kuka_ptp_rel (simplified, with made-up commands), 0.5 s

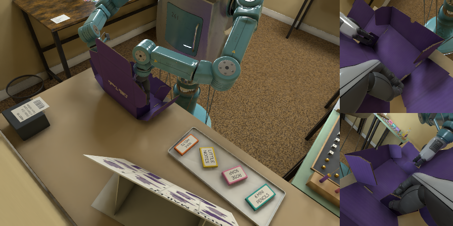R joints 45 37 -48 96 78 -72 -49, 450 -134 46, 1 0 -100, 5 100 0, 0, tips 15 40 124, 21 53 125, 3 53 125. L joints 72 23 -77 97 61 -90 -22, 466 109 92, 14 57 -81, -6 82 57, 0, tips 13 -43 123, 22 -50 126, 4 -51 125. Torso joints 312. Base. Camera 924 574 790, -52 -39 -76, -66 74 8

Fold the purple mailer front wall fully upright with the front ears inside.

R: PTP_REL {A1 0.13, A2 -0.19, A3 -0.05, A4 -0.34, A5 0.01, A6 -0.06, A7 -0.10}
L: PTP_REL {A1 -1.53, A2 -0.17, A3 -0.87, A4 -1.59, A5 -1.47, A6 2.21, A7 -1.31}
